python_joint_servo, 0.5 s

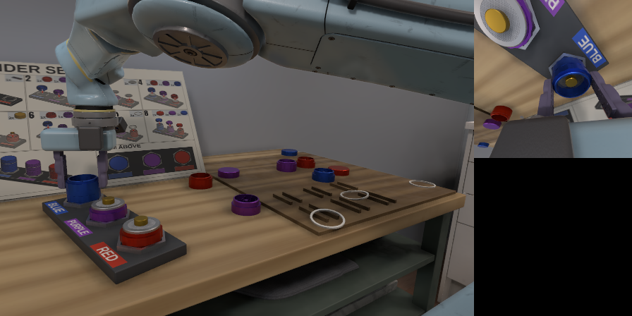R joints -58 77 -72 60 40 98 172, 624 364 52, -1 1 -100, 35 94 1, 51. Torso joints 504. Base. Camera 73 430 206, 83 -51 -21, -52 -85 2
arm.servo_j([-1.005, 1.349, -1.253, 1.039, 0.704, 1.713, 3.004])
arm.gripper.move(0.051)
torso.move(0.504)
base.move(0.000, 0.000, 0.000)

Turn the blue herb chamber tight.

arm.servo_j([-0.993, 1.332, -1.214, 1.039, 0.669, 1.683, 2.859])
arm.gripper.move(0.063)
base.move(0.000, 0.000, -0.001)
